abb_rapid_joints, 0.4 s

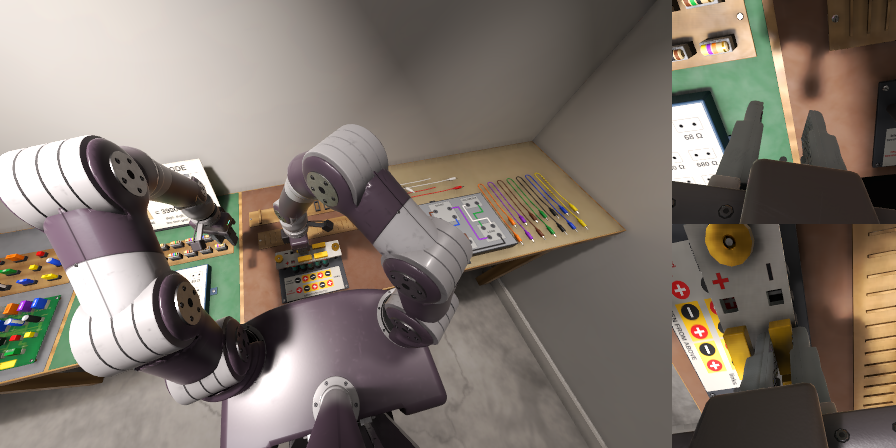R joints -37 18 33 102 0 28 -54, 338 23 95, 0 0 -100, 100 2 0, 15. L joints 9 14 26 107 0 33 -28, 398 245 135, -1 0 -100, -33 -94 0, 33. Torso joints 743. Base. Camera 9 -14 754, 51 -11 -85, -22 -98 0
T_ROB_R: MoveAbsJ [-37.3,17.5,32.5,102.1,0.1,27.9,-53.8], vmax, fine, tool0;
T_ROB_R: g_MoveTo 14.8;
T_ROB_L: MoveAbsJ [9.2,14.1,26.0,107.3,-0.2,32.8,-28.3], vmax, fine, tool0;
T_ROB_L: g_MoveTo 33.3;
Set_torso [742.7];
Set_base [0.0,0.0,0.0];

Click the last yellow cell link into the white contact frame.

T_ROB_R: MoveAbsJ [-37.2,19.1,33.2,101.4,0.2,26.5,-54.0], vmax, fine, tool0;
T_ROB_R: g_MoveTo 0.0;
T_ROB_L: MoveAbsJ [9.2,14.4,26.0,107.0,-0.2,33.0,-28.3], vmax, fine, tool0;
Set_base [0.0,0.1,0.0];
